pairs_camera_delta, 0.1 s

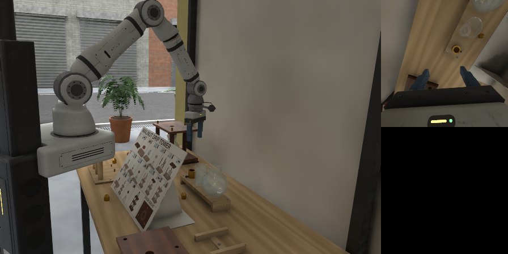R 19 45 1433, -4 97 22, -54 17 -82, 78. Base. Camera 1293, 3 -97 -22

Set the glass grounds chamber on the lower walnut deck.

position x=+12 y=+23 z=-50 rotation rx=+0.1 ry=-4.4 rz=-1.0 | base forward=+0 left=+0 turn_left=+0.0
